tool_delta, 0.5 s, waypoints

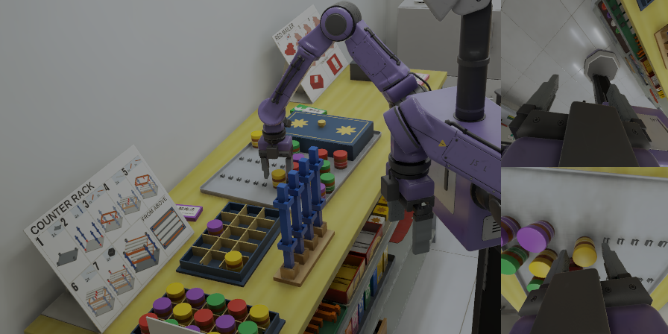R -19 986 1680, 1 100 0, -96 0 28, 63. L 210 688 935, 0 100 0, -21 0 98, 94. Base. Camera 1035, -5 49 87, 99 11 0

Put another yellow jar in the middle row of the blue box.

R500500500500500499468 L500500500 B500500500
